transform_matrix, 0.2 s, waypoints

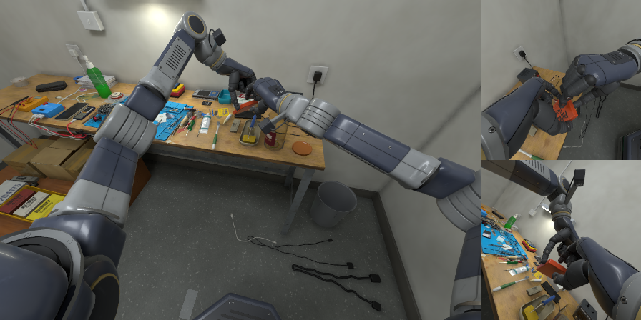R 625 102 254, 50 50 -71, 50 50 71, 12, tips 15 28 124, 15 67 125, 6 44 74, -10 40 66, -22 39 60. L 641 115 246, -30 -29 -91, -70 71 0, 36, tips 15 -11 125, 15 -78 125, 6 -45 62, -10 -43 56, -22 -42 51. Camera 113 18 547, 67 15 -73, 22 -98 0
right matrix: -0.707 0.500 0.500 0.625 0.707 0.501 0.499 0.102 -0.001 0.706 -0.708 0.254; gripper: 0.012; thumb: 0.015 0.028 0.124; index: 0.015 0.067 0.125; middle: 0.006 0.044 0.074; ring: -0.010 0.040 0.066; little: -0.022 0.039 0.060
left matrix: -0.645 -0.702 -0.300 0.641 -0.638 0.712 -0.295 0.115 0.421 0.001 -0.907 0.246; gripper: 0.036; thumb: 0.015 -0.011 0.125; index: 0.015 -0.078 0.125; middle: 0.006 -0.045 0.062; ring: -0.010 -0.043 0.056; little: -0.022 -0.042 0.051

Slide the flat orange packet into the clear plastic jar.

right matrix: -0.707 0.500 0.501 0.624 0.708 0.500 0.499 0.103 -0.001 0.707 -0.707 0.254; gripper: 0.007; thumb: 0.015 0.032 0.124; index: 0.015 0.063 0.125; middle: 0.006 0.044 0.075; little: -0.021 0.039 0.060
left matrix: -0.646 -0.702 -0.300 0.641 -0.638 0.712 -0.294 0.115 0.420 0.001 -0.907 0.246; gripper: 0.020; thumb: 0.016 -0.029 0.122; index: 0.017 -0.059 0.122; little: -0.021 -0.041 0.051
